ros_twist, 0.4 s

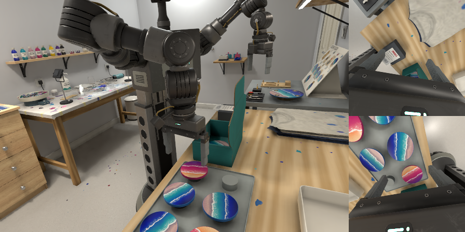R 520 -367 130, -1 0 -100, -98 -19 1, 110. L 440 220 270, 0 0 -100, 90 -43 0, 110. Base. Camera 879 -711 449, -70 61 -37, 68 73 -8

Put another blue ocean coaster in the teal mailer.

right_twist: {linear: {x: 0.058, y: -0.104, z: -0.090}, angular: {x: 0.00, y: -0.01, z: -0.47}}
right_gripper: {position: 0.110}
left_twist: {linear: {x: 0.000, y: 0.000, z: 0.000}, angular: {x: 0.00, y: 0.00, z: 0.00}}
left_gripper: {position: 0.110}
cmd_vel: {linear: {x: 0.000, y: 0.000}, angular: {z: 0.000}}
